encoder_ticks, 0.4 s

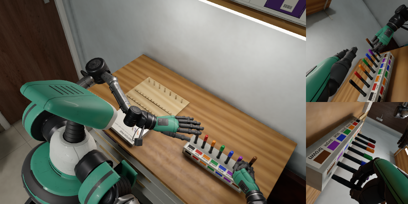R joints 149 103 -126 86 156 -61 -160, 560 -495 123, 96 12 -27, -12 99 0, 8, tips 15 35 124, 25 58 126, 5 57 124, -10 43 56, -22 41 51. L joints 121 8 -83 115 44 -66 74, 429 -232 184, 33 -34 -88, -60 65 -47, 30, tips 55 -104 74, 26 -144 97, 5 -154 102, -18 -145 97, -40 -123 85. Torso joints 104. Base. Camera -3 -497 970, 48 46 -75, 71 -71 2
3738,3220,618,3027,3821,1355,223,8,15,35,124,25,58,126,5,57,124,-10,43,56,-22,41,51,3429,2137,1101,3356,2543,1303,2895,30,55,-104,74,26,-144,97,5,-154,102,-18,-145,97,-40,-123,85,104,0,0,2048

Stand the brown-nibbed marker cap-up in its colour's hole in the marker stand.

3733,3217,590,3021,3843,1363,187,0,16,50,119,24,52,124,5,50,121,-10,43,56,-22,41,51,3429,2137,1100,3356,2543,1303,2895,30,56,-104,75,26,-143,97,5,-154,102,-18,-145,97,-40,-123,85,104,0,0,2048
